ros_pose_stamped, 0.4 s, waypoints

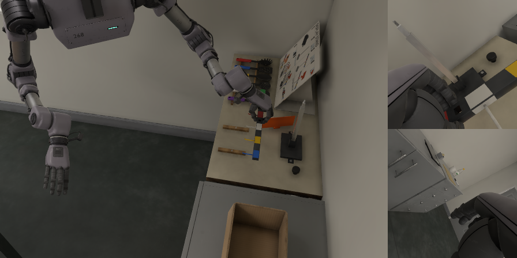R 368 -283 115, 34 -40 -85, 94 4 35, 96, tips 15 -12 123, 26 105 124, 5 106 125, -16 106 122, -40 102 103. L 399 530 139, 0 2 -100, -59 -81 -2, 18, tips 15 -32 123, 22 -64 125, 5 -64 125, -12 -43 56, -28 -40 51. Base. Camera 1227 -119 1148, -64 27 -72, 40 92 -1
right_pose: {position: {x: 0.3679, y: -0.2831, z: 0.1150}, orientation: {x: 0.691, y: 0.670, z: -0.019, w: 0.270}}
right_gripper: {position: 0.0960}
right_thumb: {thumb_x: 0.0150, thumb_y: -0.0121, thumb_z: 0.1231}
right_index: {index_x: 0.0259, index_y: 0.1054, index_z: 0.1244}
right_middle: {middle_x: 0.0050, middle_y: 0.1063, middle_z: 0.1253}
right_ring: {ring_x: -0.0161, ring_y: 0.1062, ring_z: 0.1217}
right_little: {little_x: -0.0397, little_y: 0.1020, little_z: 0.1032}
left_pose: {position: {x: 0.3991, y: 0.5300, z: 0.1385}, orientation: {x: -0.951, y: 0.308, z: 0.002, w: 0.011}}
left_gripper: {position: 0.0176}
left_thumb: {thumb_x: 0.0147, thumb_y: -0.0317, thumb_z: 0.1233}
left_index: {index_x: 0.0220, index_y: -0.0643, index_z: 0.1252}
left_middle: {middle_x: 0.0050, middle_y: -0.0643, middle_z: 0.1248}
left_ring: {ring_x: -0.0118, ring_y: -0.0427, ring_z: 0.0559}
left_little: {little_x: -0.0276, little_y: -0.0396, little_z: 0.0514}
base: {forward: 0.0000, left: 0.0000, turn_left: 0.000}

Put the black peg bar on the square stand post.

right_pose: {position: {x: 0.3683, y: -0.2834, z: 0.1149}, orientation: {x: 0.691, y: 0.670, z: -0.020, w: 0.270}}
left_pose: {position: {x: 0.4301, y: 0.5726, z: 0.2266}, orientation: {x: -0.950, y: 0.310, z: 0.008, w: 0.030}}
left_gripper: {position: 0.0028}
left_thumb: {thumb_x: 0.0199, thumb_y: -0.0681, thumb_z: 0.1053}
left_index: {index_x: 0.0200, index_y: -0.0445, index_z: 0.1179}
left_middle: {middle_x: 0.0050, middle_y: -0.0456, middle_z: 0.1163}
left_ring: {ring_x: -0.0116, ring_y: -0.0427, ring_z: 0.0558}
left_little: {little_x: -0.0276, little_y: -0.0404, little_z: 0.0507}
base: {forward: 0.0001, left: 0.0000, turn_left: 0.000}
